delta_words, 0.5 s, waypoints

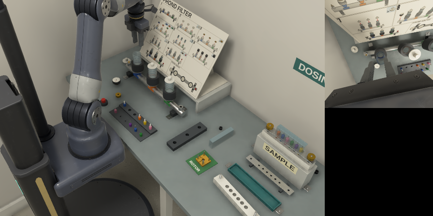R -113 885 1311, 1 100 -1, 69 -1 -72, 30. Base. Camera 1892, 0 70 71, 100 1 0

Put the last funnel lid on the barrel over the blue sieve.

R left 62 down 68 away 103 tipaway 1 ccw 9 B500500500
